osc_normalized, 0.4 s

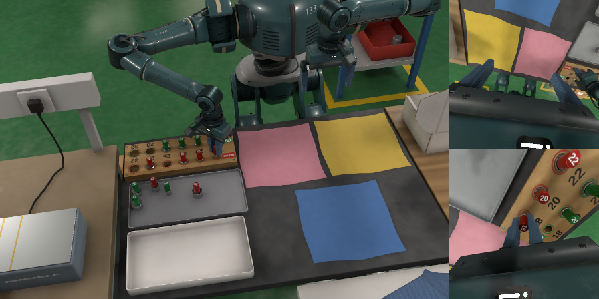R 340 -289 58, -1 0 -100, -71 -70 1, 16. L 416 23 315, 0 0 -100, 0 -100 0, 110. Base. Camera 1358 -334 1097, -70 5 -72, 15 99 -7

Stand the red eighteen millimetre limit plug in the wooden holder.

[0.000, 0.000, -0.058, 0.000, 0.000, 0.000, 0.82, 0.000, 0.000, 0.000, 0.000, 0.000, 0.000, -1.00, 0.000, 0.000, 0.000]
